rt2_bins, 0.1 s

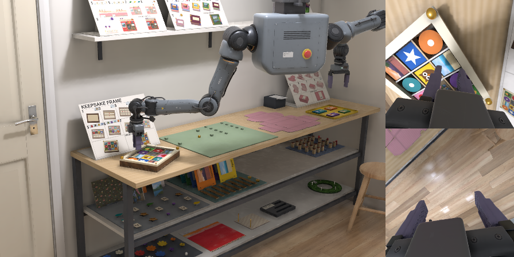R 389 -533 304, 0 0 -100, 0 -100 0, 94. L 233 684 79, 0 0 -100, 99 11 0, 32. Base. Camera -2229 1108 908, 92 -27 -28, -28 -96 1

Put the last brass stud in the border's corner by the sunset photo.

0 128 128 128 128 128 128 0 141 109 129 128 128 130 168 128 128 128
